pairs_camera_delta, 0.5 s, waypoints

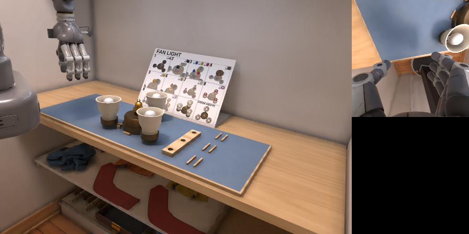R -403 -179 992, -6 92 38, 69 31 -65, 102, tips 0 -64 176, 30 61 178, 0 61 178, -30 61 178. Base. Camera 440, 6 -92 -38

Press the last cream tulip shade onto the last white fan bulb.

done
